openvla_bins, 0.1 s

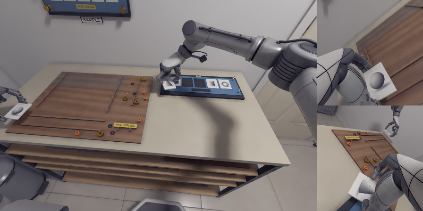R 45 -115 680, -8 64 77, -95 19 -25, 32, tips 14 17 125, 17 82 124, 7 48 68, -11 46 60. L -597 18 563, 0 67 75, -8 74 -66, 76, tips 11 -6 134, 26 -97 135, 7 -98 135, -11 -47 60. Base. Camera 515, 0 -67 -75

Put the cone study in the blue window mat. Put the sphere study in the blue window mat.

144 119 136 130 135 139 42 128 128 128 128 128 128 128 128 128 128 128 128 128 128 128 128 128 128 149 128 128 128 128 128 128 128 128 128 128 128 128 128 128 128
